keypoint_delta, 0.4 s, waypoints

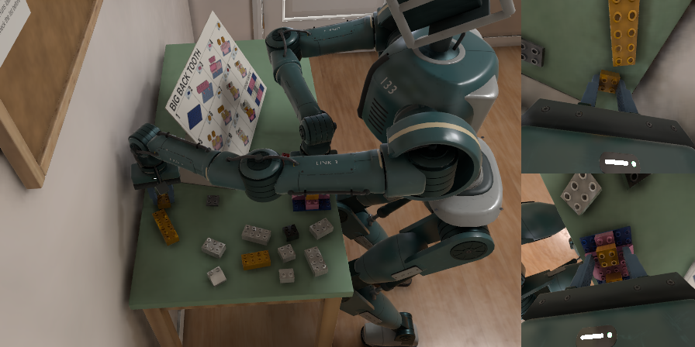R 99 930 749, 0 100 0, -100 0 -3, 51. L -279 954 749, 0 100 -1, -98 0 -17, 30. Base. Camera 1694, -2 76 65, 100 3 0

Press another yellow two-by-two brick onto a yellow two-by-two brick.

R500498503501500499501500500 L500498499510500502489500498 B500500500
